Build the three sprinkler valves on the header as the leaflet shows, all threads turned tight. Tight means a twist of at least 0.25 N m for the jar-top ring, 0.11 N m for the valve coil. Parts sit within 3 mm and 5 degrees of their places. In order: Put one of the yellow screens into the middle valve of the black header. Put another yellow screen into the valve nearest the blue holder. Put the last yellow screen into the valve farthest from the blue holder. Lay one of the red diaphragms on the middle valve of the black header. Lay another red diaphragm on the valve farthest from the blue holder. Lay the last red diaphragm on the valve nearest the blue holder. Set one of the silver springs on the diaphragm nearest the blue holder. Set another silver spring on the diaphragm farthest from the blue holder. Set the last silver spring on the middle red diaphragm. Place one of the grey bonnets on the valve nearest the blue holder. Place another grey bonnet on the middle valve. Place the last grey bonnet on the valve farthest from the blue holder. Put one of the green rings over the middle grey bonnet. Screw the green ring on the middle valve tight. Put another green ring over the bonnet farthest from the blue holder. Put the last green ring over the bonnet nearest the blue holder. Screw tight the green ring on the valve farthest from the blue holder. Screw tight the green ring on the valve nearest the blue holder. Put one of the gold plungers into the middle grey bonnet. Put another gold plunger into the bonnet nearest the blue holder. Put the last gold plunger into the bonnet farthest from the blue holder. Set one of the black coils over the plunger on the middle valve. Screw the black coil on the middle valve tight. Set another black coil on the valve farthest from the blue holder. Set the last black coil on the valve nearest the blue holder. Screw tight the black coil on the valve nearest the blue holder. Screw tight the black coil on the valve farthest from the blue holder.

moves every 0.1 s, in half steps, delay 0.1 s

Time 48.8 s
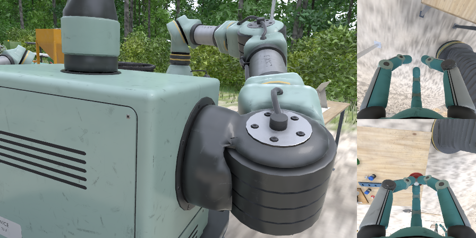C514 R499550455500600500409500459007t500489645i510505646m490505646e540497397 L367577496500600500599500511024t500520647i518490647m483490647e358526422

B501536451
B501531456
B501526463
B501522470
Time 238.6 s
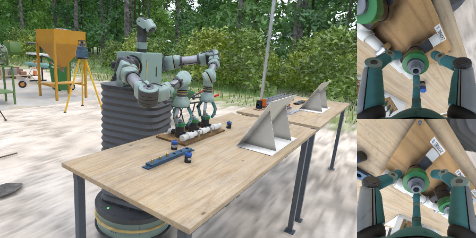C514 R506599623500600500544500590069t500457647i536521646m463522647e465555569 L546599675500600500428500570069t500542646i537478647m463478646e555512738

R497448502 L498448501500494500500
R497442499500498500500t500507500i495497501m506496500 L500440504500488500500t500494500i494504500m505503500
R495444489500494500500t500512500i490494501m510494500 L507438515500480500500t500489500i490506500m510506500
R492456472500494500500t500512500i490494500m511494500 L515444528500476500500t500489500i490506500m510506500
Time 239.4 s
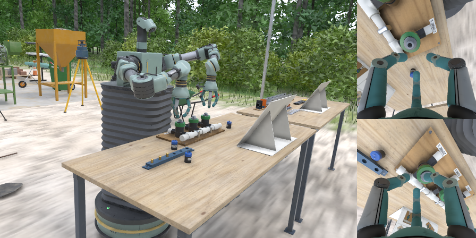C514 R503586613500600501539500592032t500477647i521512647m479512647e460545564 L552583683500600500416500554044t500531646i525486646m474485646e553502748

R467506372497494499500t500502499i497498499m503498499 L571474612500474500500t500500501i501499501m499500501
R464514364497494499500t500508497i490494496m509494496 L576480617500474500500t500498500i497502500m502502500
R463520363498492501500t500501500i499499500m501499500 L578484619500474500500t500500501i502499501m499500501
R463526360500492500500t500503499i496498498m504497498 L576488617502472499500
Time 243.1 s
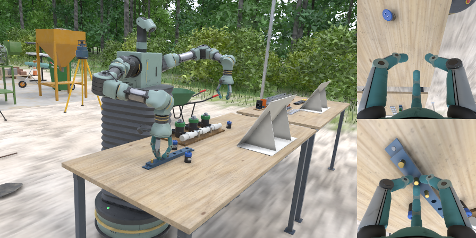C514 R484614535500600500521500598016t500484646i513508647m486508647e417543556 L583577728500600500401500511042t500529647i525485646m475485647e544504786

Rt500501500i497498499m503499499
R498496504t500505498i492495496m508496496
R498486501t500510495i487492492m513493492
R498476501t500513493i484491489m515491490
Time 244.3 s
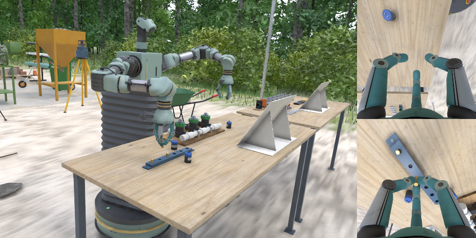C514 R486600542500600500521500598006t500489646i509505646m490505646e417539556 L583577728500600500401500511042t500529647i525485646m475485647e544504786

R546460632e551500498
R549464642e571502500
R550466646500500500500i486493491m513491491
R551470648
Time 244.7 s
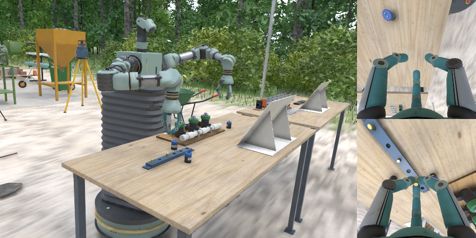C514 R494593564500600500521500598006t500489646i509505646m490505646e424538555 L583577728500600500401500511042t500529647i525485646m475485647e544504786

R551472648
R551474648
R551476648
R550478646
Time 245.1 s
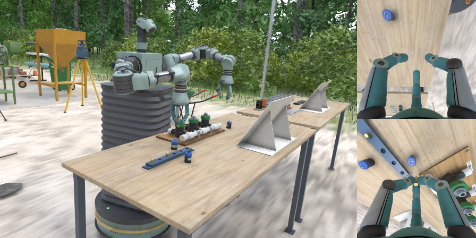C514 R504588589500600499521501598006t500489646i509505646m490505646e442540557 L583577728500600500401500511042t500529647i525485646m475485647e544504786

R550480646
R550482646
R550486646
R549486644
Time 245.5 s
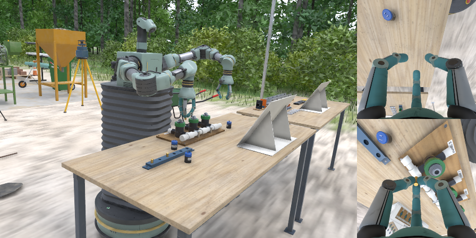C514 R513585615500600499521501598006t500489646i509505646m490505646e466542566 L583577728500600500401500511042t500529647i525485646m475485647e544504786

R546488632e610492584
R538488616e592484579
R531490590e569486565
R520492570e552500557
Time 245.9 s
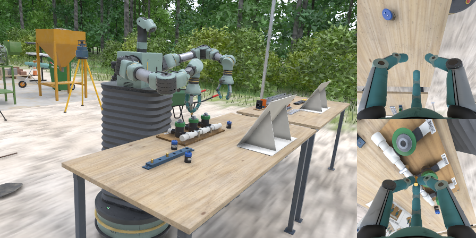C514 R522583638500600499521501598006t500489646i509505646m490505646e486541580 L583577729500600500401500511042t500529647i525485646m475485647e544504786

R514492545e533502538
R509492530
R502496515
hold
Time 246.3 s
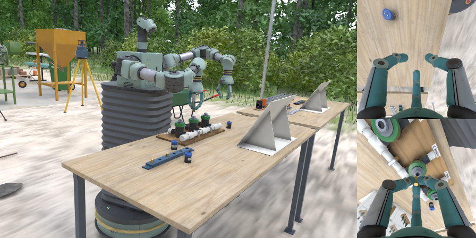C514 R526582648500600499521501598006t500489646i509505646m490505646e494540588 L583577729500600500401500511042t500529647i525485646m475485647e544504786

R498496501
R497496499
hold
Rt500512494m512491492
hold
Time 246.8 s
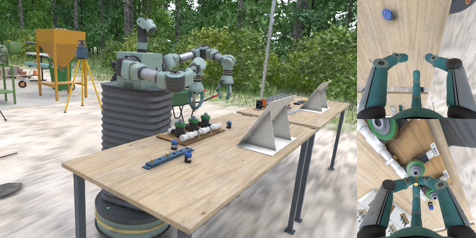C514 R526582649500600500521500598006t500489646i509505646m490505646e495540589 L583577729500600500401500511042t500529647i525485646m475485647e544504786

hold
R497498499
hold
R496500498
R495500496
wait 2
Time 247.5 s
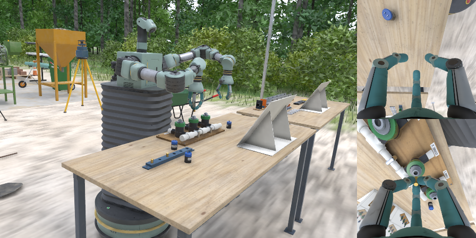C514 R526582649500600500521500598006t500489646i508505646m490505646e495540589 L583577729500600500401500511042t500529647i525485646m475485647e544504786

hold
R496508498
R496518498
R495528496
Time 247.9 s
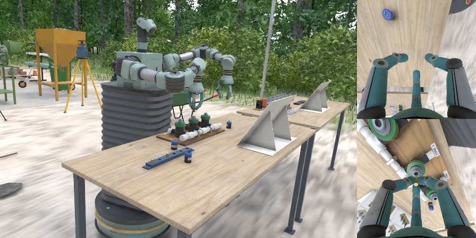C514 R526583649500600500521500598006t500489646i508505646m490505646e494540589 L583577729500600500401500511042t500529647i525485646m475485647e544504786

R495532496t500512493i487492492
R496530498
R496524498
R497516499
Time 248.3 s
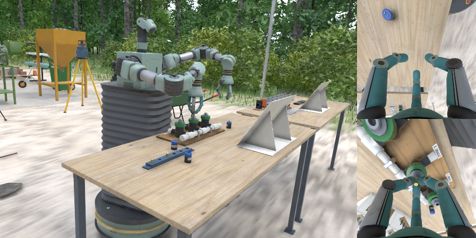C514 R525589648500600500521500598006t500489645i509505646m490505646e493544588 L583577729500600500401500511042t500529647i525485646m475485647e544504786

R496514498
hold
hold
hold
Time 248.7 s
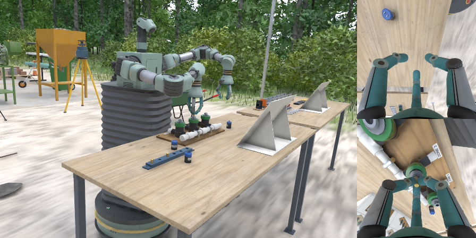C514 R525589649500600500521500598005t500491644i508506646m489506646e493545588 L583577729500600500401500511042t500529647i525485646m475485647e544504786

Rt500509496m513489492
hold
hold
R496504498m514489491
R496494498
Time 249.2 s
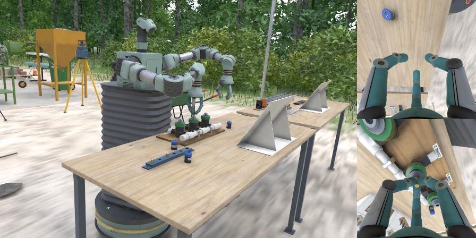C514 R525589649500600500521500598005t500491644i508506646m489506646e493545588 L583577729500600500401500511042t500529647i525485646m475485647e544504786

R496482498
R496468498
R497458499
R497458499
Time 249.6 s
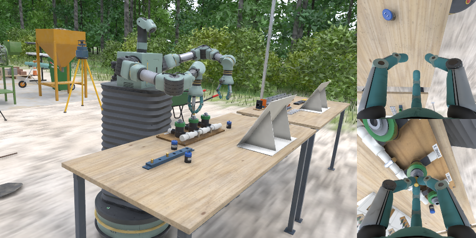C514 R525586648500600500521500598006t500490645i508505646m489506646e493543588 L583577728500600500401500511042t500529647i525485646m475485647e544504786

R497468499
hold
hold
Rm515490491
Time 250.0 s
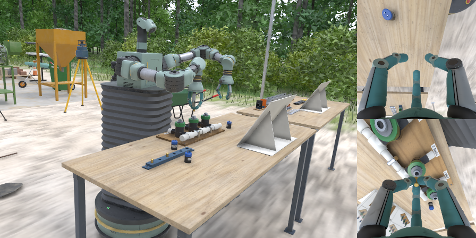C514 R525582648500600500521500598006t500490645i508505646m489506646e494539588 L583577729500600500401500511042t500529647i525485646m475485647e544504786

hold
R497496499
hold
hold
hold
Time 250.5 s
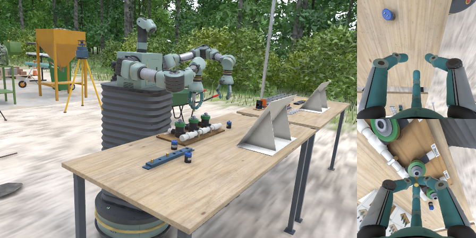C514 R525581648500600500521500598006t500490645i509505646m489505646e494539588 L583577729500600500401500511042t500529647i525485646m475485647e544504786

R497506499505500497500
R497514499508500495500
R497526499510500494500
R497532499507500493500t499510495i486493492m516491490
R497534499506500494500
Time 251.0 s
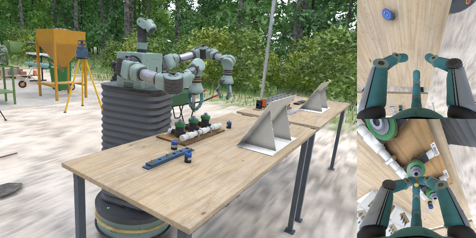C514 R525584649502600503521496598006t500490645i509505646m489505646e492543587 L583577729500600500401500511042t500529647i525485646m475485647e544504786

R496530500
R496522500
R497516499
R497510499
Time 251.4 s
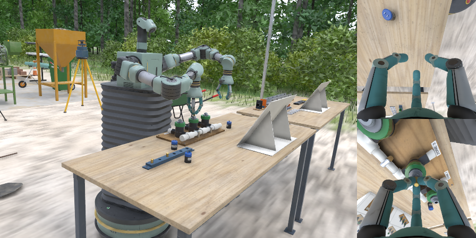C514 R525590649505600506521493598006t500490645i508506646m490506646e490548586 L583577729500600500401500511042t500529647i525485646m475485647e544504786

R499506498
R497502499
hold
hold
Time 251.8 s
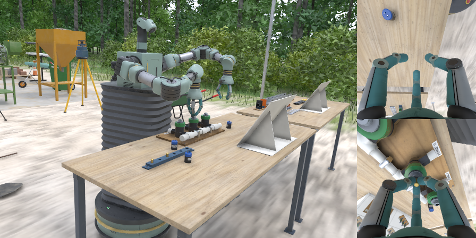C514 R526591649505600506521493598006t500490645i508506646m490506646e490549586 L583577729500600500401500511042t500529647i525485646m475485647e544504786

Rt499507497i489494494m512492493
Rt500502499i496498498m504497498
Rt500499500i501500500m499500500
Rt500498500i502501500m499501500
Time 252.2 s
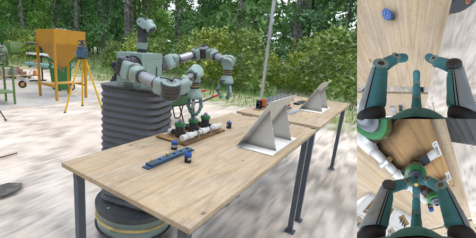C514 R525591649505600506521493598007t500489646i509506646m489506647e490549586 L583577729500600500401500511042t500529647i525485646m475485647e544504786

Rt500497500i503502500m498502500
Rt500496500i503502500m497502500
Rt500495500i506503500m496503500
Rt500496501
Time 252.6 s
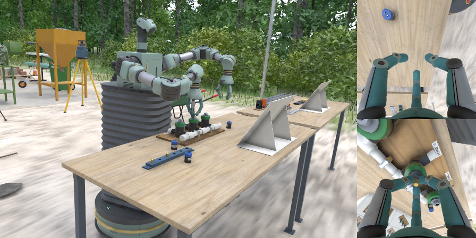C514 R525591649505600506521493598015t500485646i512508646m486508647e490549586 L583577729500600500401500511042t500529647i525485646m475485647e544504786

Rt500497501
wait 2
R497494499t500499500i501500500
R497492499
R497486499
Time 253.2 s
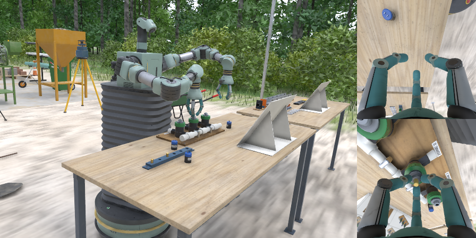C514 R525591649505600506521493598023t500481647i517510646m483510647e490549586 L583577729500600500401500511042t500529647i525485646m475485647e544504786

R497482499
R497472499
R498466497
R493466488498500501500
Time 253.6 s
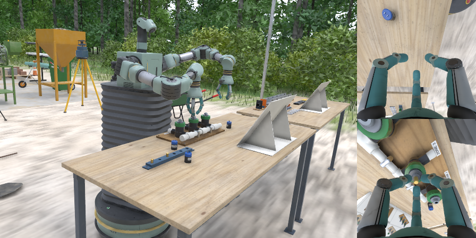C514 R525589649505600506521493598023t500480646i517510646m483510647e490548586 L583577729500600500401500511042t500529647i525485646m475485647e544504786

R487472475
R479478452
R470482429499500503500
R459490405
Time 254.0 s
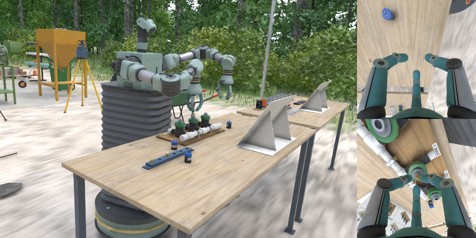C514 R524584645504600505521494598023t500480646i517510646m483510647e489544583 L583577729500600500401500511042t500529647i525485646m475485647e544504786

R453496388
R448504372498500501500
R445508364
R442512359
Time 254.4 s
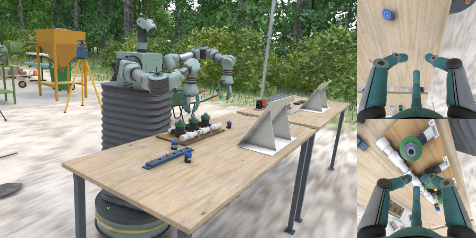C514 R517583627503600505521495598023t500480646i517510646m483510647e474542570 L583577729500600500401500511042t500529647i525485646m475485647e544504786

R442516359498500501500
R440520360
R442522359
R443524361497500502500
